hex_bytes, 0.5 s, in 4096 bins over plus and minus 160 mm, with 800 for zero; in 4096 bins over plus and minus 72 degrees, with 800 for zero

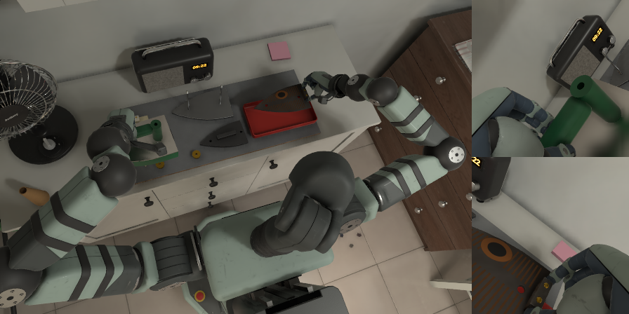R 306 858 515, -26 96 -8, -29 0 96, 16, tips 12 20 104, 12 59 105, 5 38 53, -9 35 47. L -174 711 294, 0 100 0, 18 0 -98, 18, tips 14 -25 104, 15 -56 105, 4 -54 105, -11 -52 102. Base. Camera 1016, 9 94 32, 100 -10 0

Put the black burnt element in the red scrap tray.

6F37C0A9B800800800FC2800800800800800800800800800800800800800800800800800800F80800800800800800800800800800800800800800800800
